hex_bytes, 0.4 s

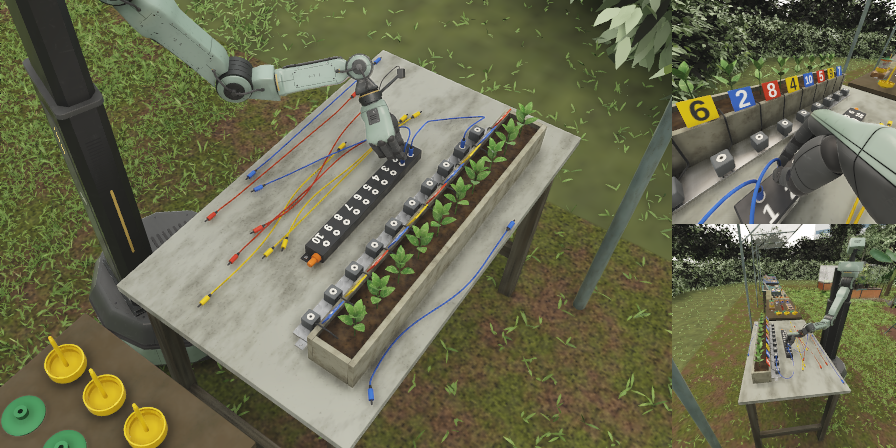R 187 1393 1398, 50 86 -5, -11 0 -99, 0, tips 20 45 148, 22 67 149, 8 53 86, -13 48 76. Base. Camera 2270, 0 77 63, 100 0 0

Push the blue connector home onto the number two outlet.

7B4803857800800800FFF8068257FA8027CC7F18018027BD80080E7CD800800800
